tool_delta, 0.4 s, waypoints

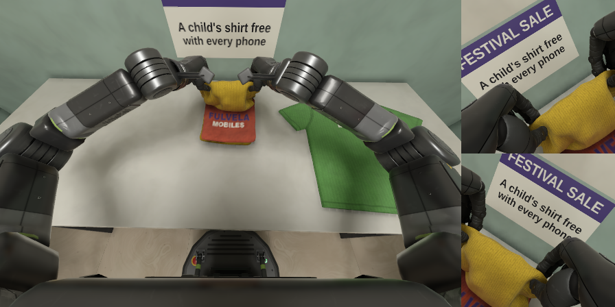R 65 311 438, -22 91 36, -10 -39 91, 1, tips 15 43 121, 16 61 126, 3 58 126, -12 50 122, -28 52 109. L -73 311 442, 24 91 34, -17 38 -91, 1, tips 16 -42 122, 16 -59 126, 4 -57 126, -12 -51 120, -28 -51 109. Base. Head 0 50. Camera 459, 0 85 52, 100 0 0

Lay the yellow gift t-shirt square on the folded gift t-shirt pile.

R506421527503500500499t504524487i504477491m502489495r500500500l500500500 L505579526497501500499t503473486i504523491m500510495r500501500l500500500 B500500500 E501500
